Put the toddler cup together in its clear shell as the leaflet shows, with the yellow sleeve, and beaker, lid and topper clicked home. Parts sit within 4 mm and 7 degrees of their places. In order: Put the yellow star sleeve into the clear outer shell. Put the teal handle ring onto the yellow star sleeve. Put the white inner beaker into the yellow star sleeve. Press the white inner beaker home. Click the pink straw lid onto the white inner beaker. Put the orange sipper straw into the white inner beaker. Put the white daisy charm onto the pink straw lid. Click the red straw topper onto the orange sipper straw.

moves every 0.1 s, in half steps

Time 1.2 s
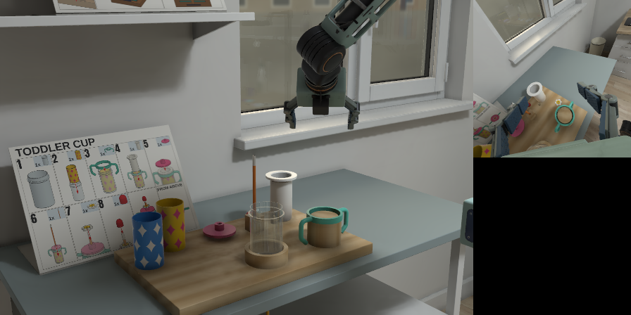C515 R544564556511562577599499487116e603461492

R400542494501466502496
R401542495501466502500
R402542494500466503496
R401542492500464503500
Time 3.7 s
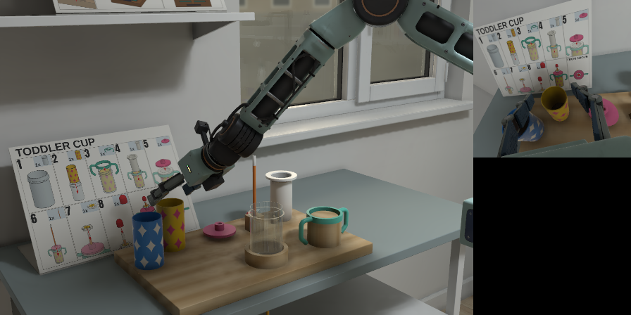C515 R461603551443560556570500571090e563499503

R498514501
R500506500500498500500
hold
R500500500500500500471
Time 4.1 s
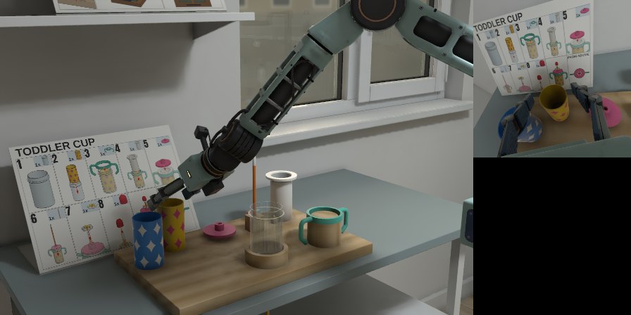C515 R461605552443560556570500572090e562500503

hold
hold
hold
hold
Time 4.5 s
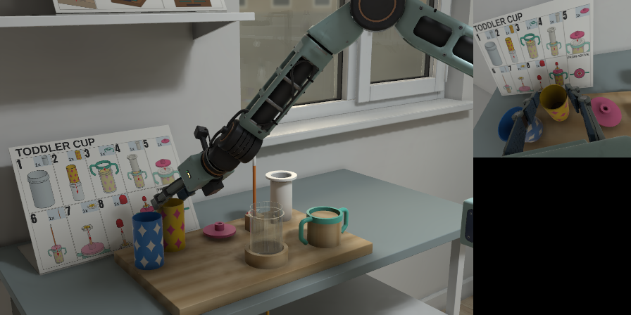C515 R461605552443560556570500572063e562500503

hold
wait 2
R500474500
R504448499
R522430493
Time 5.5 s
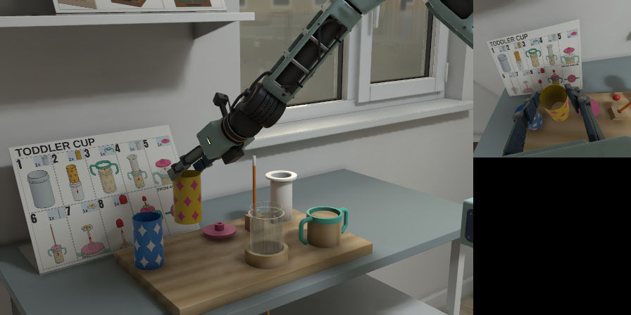C515 R474586547442560556570500572063e576481499

R582450473
R582450473
R582450473
R581448471
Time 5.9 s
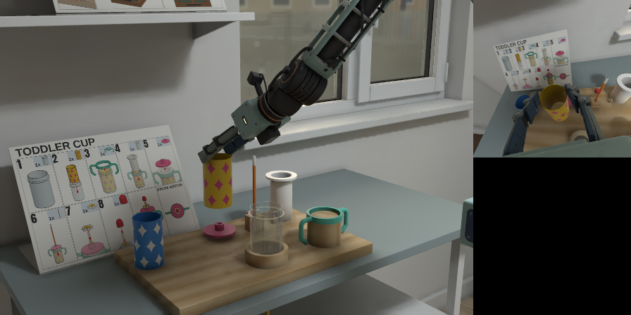C515 R490576542442560556569500572063e592468495

R581450471
R582450473
R579456475
R563484480
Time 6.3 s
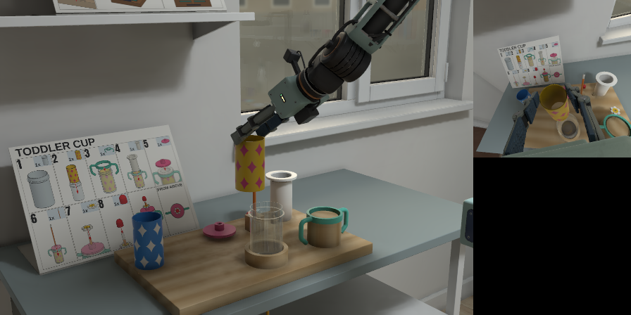C515 R510563535442560556570500572063e611458489

R543518484
R521534491
R508532497
R502522499
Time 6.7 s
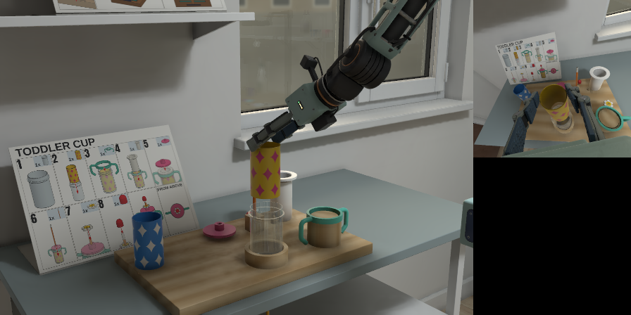C515 R516568533443560556570500572063e611458489

hold
hold
hold
R500512497
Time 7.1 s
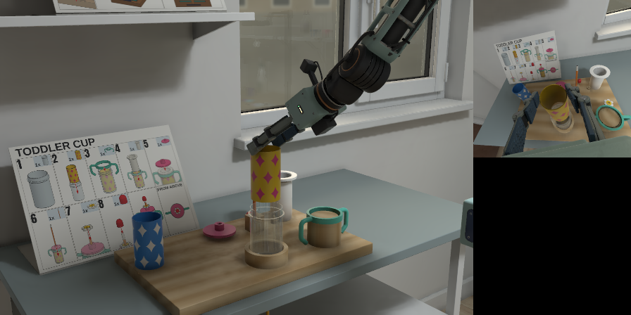C515 R516569533443560556570500572063e610458489

R501526494
R502532496
R502530499
R500536500
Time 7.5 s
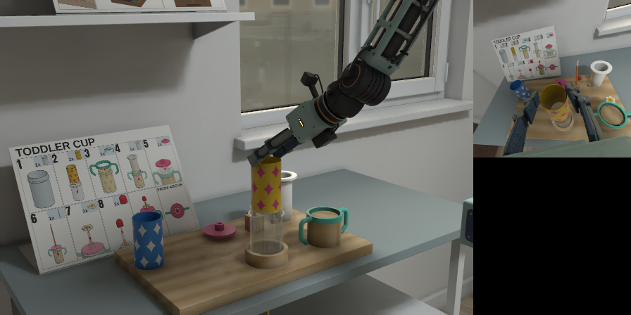C515 R516576532443560556570500572063e605460490

R500546500
R500566500
R500580500
R500574500
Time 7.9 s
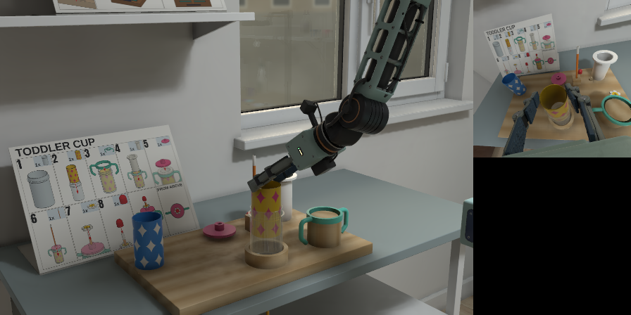C515 R516591533443560556570500572063e593467495

R500556500
R502540499
R500528500
R500512500
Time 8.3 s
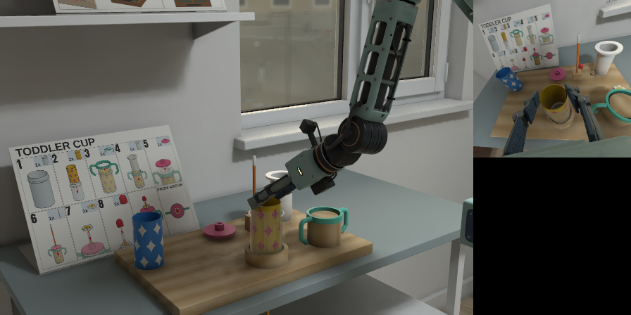C515 R516599533443560556570500572063e584473498

hold
hold
hold
R500500500498500501516
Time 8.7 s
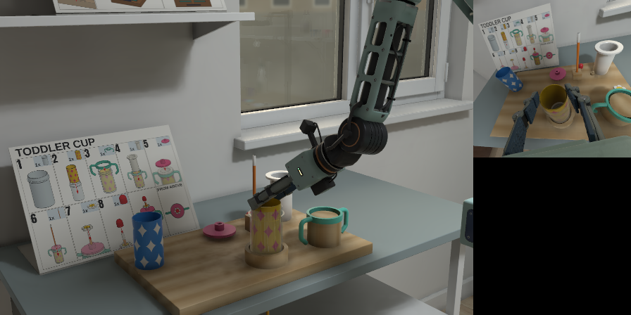C515 R516599532443560556570500572063e584473498

hold
hold
hold
R501498502
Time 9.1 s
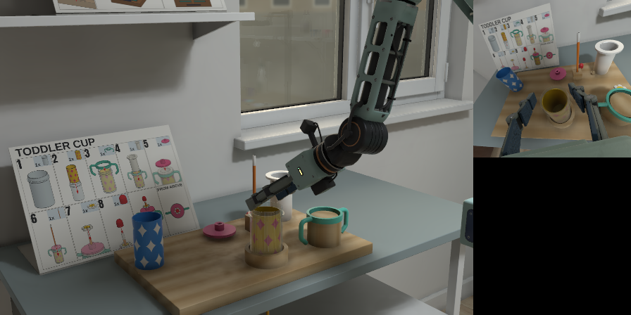C515 R516599532442560556570501572080e584473498

R504482505500498497500
R513468513500494497507
R532476536499484498500
R550496552498474497515
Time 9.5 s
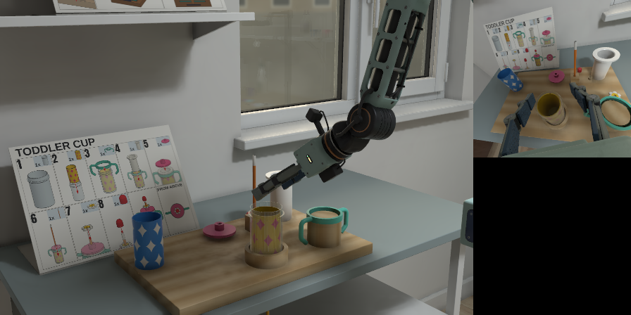C515 R521594538439561550563499577091e591469500

R545506546498478497500
R528506527499488498500
R518508514499492498500e529504551
R517506515500492497500e547508582
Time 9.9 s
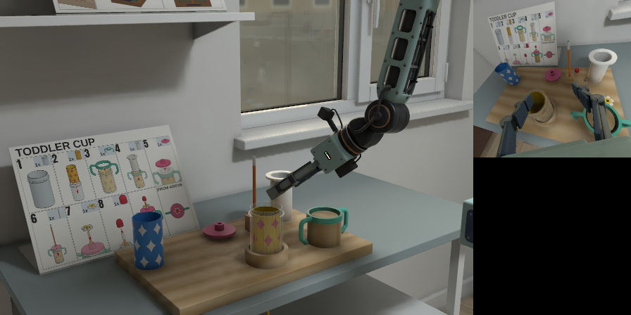C515 R527596543435563543555499584095e599468511

R519504521499492498500e562516598
R516500518499492498500e572522601
R515500516500492500500e576528593
R519500521500490500507e585536589
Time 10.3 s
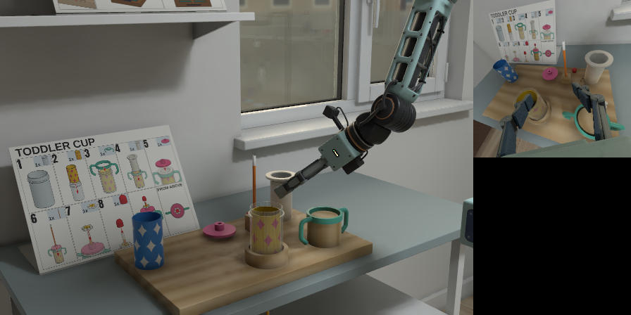C515 R531596547434564539550499587095e613472531

R527502522497488500500e606546593
R534500525497486500500e622554588
R538500527500486500500e623556569
R541502527499484498509e621554546
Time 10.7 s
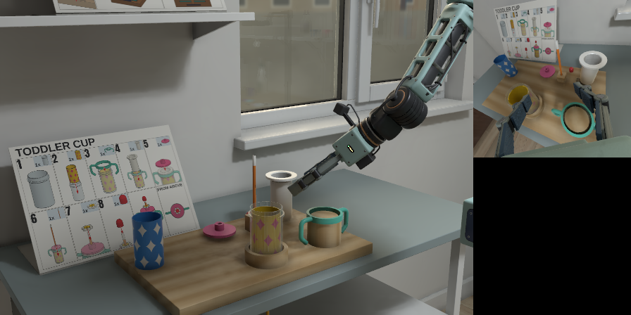C515 R537596552431565532542499591102e637482549

R558504526498480497500e642554528
R577506529498476497500e656552507
R567524522499480498500e620558506
R542546513500486500500e576572520
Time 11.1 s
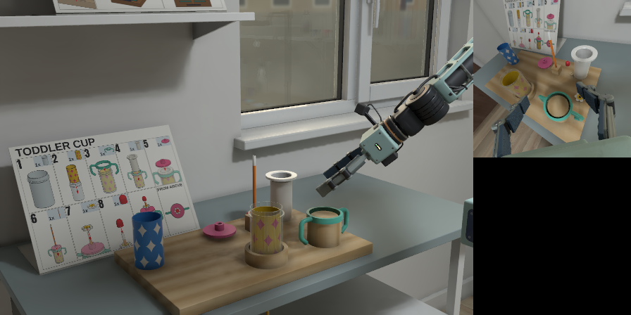C515 R550598557429567521527500596111e666494553

R518550507e542570528
R507538502e521558524
R502522499e509532516
hold
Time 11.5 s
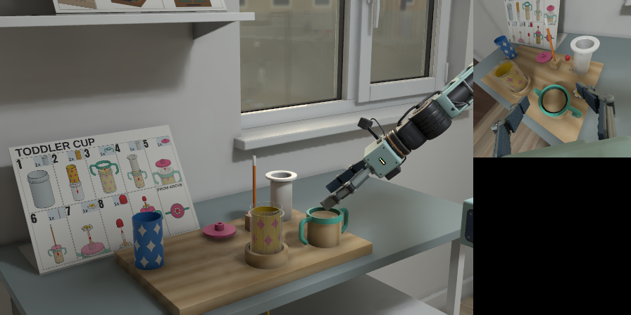C515 R553607558428567518525500597111e672506558

hold
hold
R493520500e499532516
R486540498e497564530
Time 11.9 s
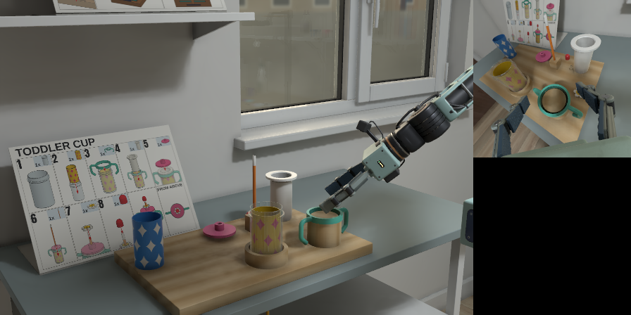C515 R552610558428567518525500597111e672509559

R489542498e505572526
R497530500e514560515
R502516499e509534506
R500506500e501510502
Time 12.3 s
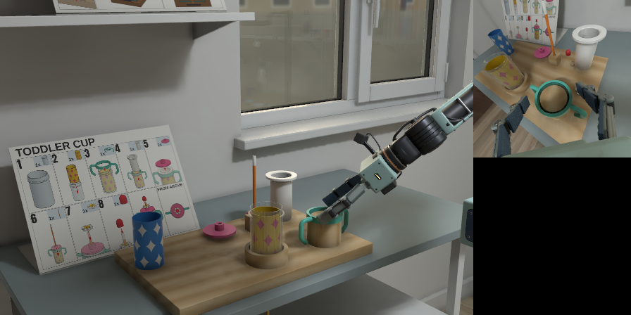C515 R551615557428567518525500597111e673521563

hold
R500500500500500500470
hold
hold
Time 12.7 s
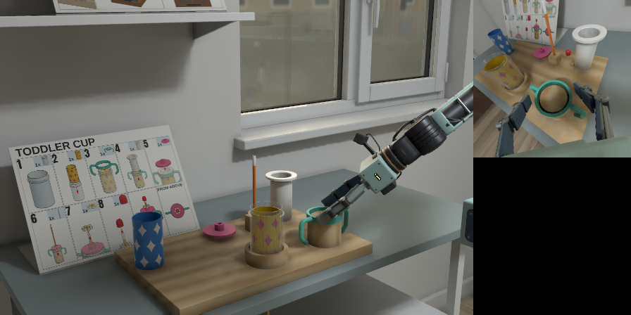C515 R551615557428567519525500597096e673522563

hold
hold
hold
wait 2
R500476500e507484492
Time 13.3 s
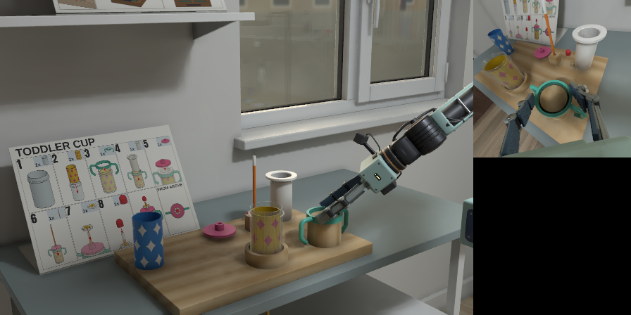C515 R551615557428567518525500597084e673521563

R500452500e512466483
R499428498e515444473
R499410498e510418460
R495400496e497390447
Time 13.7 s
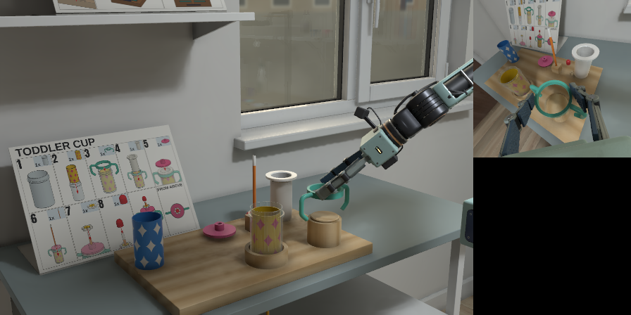C515 R551598557428567519525500597084e675509557

R486402491e482386441
R466416478e465408454
R446432466
R429460456
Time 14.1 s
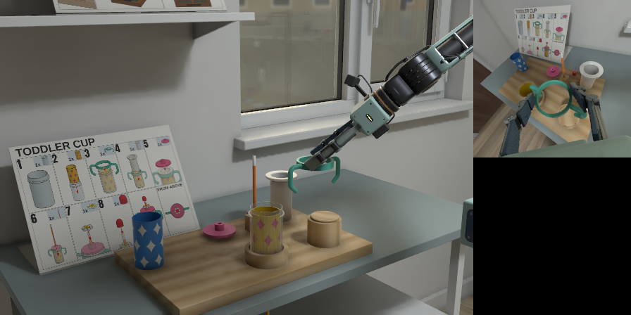C515 R542581552429567519525499597084e667487547

R420480448
R415492444
R415498444
R420512448
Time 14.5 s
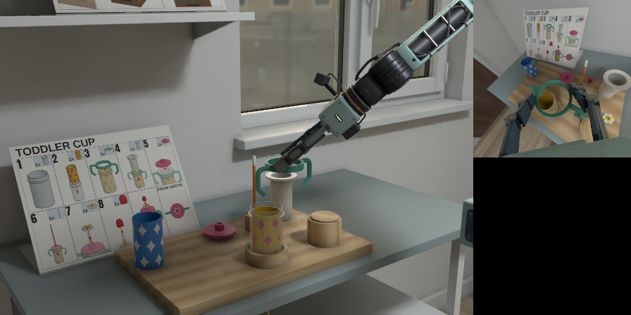C515 R524580539428567519525499597084e647488553

R430528455
R457552470
R483568488498500501500e460576546
R499558498e483568538
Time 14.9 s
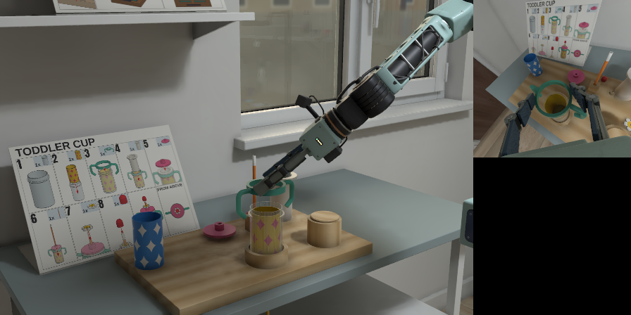C515 R516592534428567518525500597084e631500561

R501540502e493544523
R502520499
hold
hold
hold
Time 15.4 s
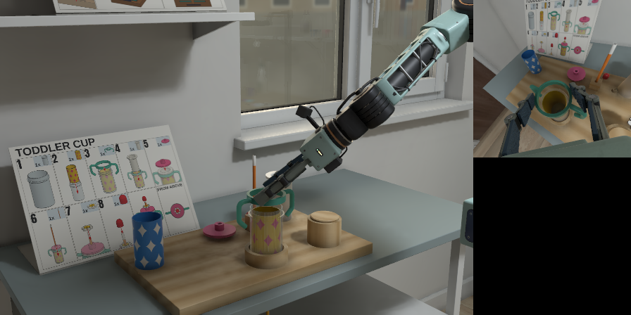C515 R516595534428567518525500597084e630506564

R500510497
R499522496
R499524496
R500522500
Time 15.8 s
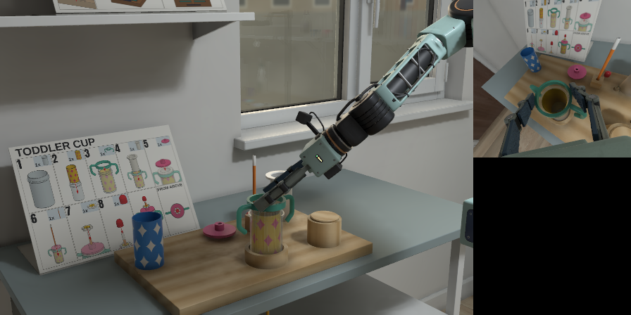C515 R516599533428567518525500597084e628509565

R500522500
R500520500
R500512500
hold
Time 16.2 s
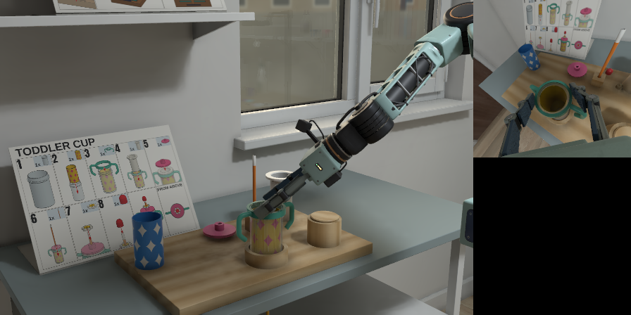C515 R516603533428567519525500597084e627513567

hold
hold
R500502500500500500520
hold
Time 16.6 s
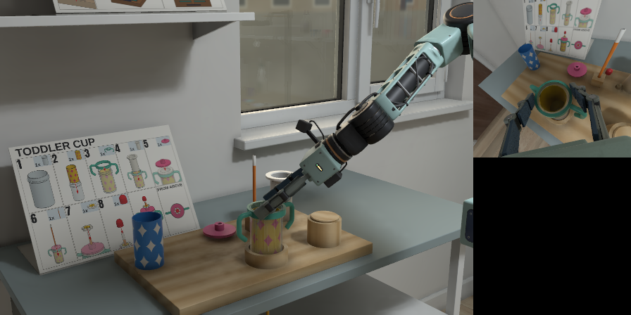C515 R516603533428567519525500597088e627513567

R500500500
hold
hold
hold
R501486502
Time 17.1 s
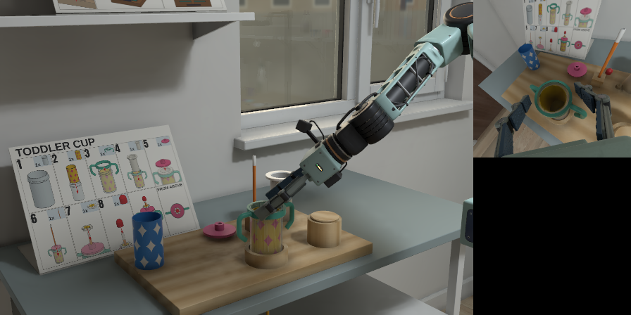C515 R516603533428567519525500597104e627513567

R501462504
R507456530500504500500e532458486
R515472569501512502500e549476495
R522488599500516503500e554492499
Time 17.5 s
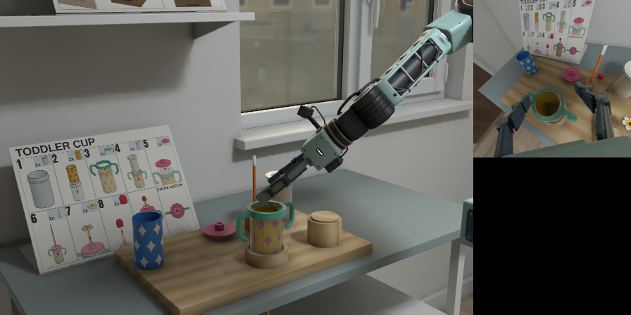C515 R517596541429567522529500596104e633506564

R526494606500516503500e554498499
R524494605502518503504e550500500
R524496605502518503500e540500497
R524496605501518502500e535500496
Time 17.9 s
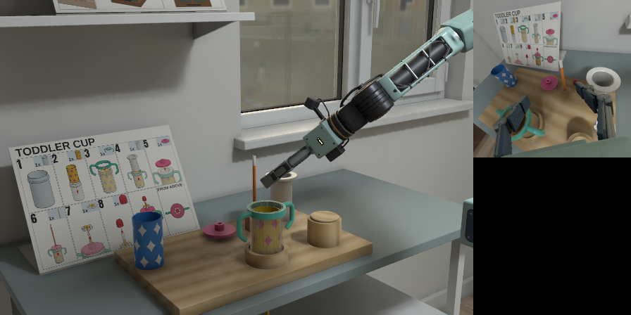C515 R522595564431565531541500591108e644505564

R526494606501518502500
R525494602502518503500
R522496594502516503500
R518498577501514502500
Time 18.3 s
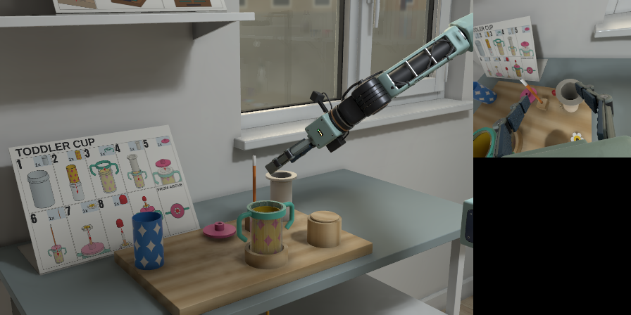C515 R527594586434563540552500585108e650505564

R512496556501510502500
R509496531
R504500512
R501500502500502500500
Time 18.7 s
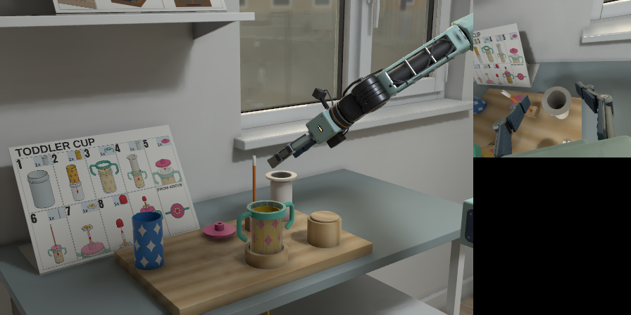C515 R529593594435563543556500583108e651505563

hold
R499500498
hold
R498504501
